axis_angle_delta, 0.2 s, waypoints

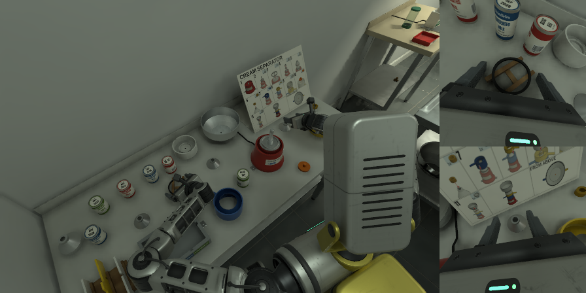R 587 -317 96, 82 -8 -57, -10 -99 0, 56. L 549 293 27, 73 33 -60, 41 -91 0, 106. Base. Camera 22 306 873, 58 -24 -78, -45 -89 -6

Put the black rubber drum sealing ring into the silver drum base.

right position: 0.0 0.0 0.0
left position: 0.0 0.0 0.0; gripper: 6.6
base: 0.0 0.0 0.0
